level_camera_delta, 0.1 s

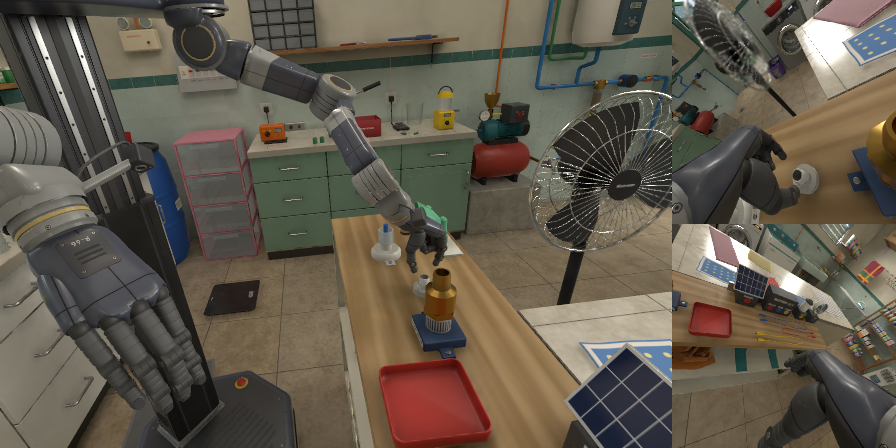R -200 257 256, 0 100 0, 83 0 -56, 96, tips 15 -12 123, 21 106 124, 4 106 125, -13 107 122, -28 104 102. L 167 427 643, -1 100 0, -92 0 -38, 25, tips 15 -19 124, 15 -75 126, 6 -44 74, -10 -40 66, -21 -39 60. Base. Camera 501, -3 44 90, 100 7 0

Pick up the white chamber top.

R500500500 L500502500500500500501t500500500i500500499m500500500r500500500l500500500 B500500500
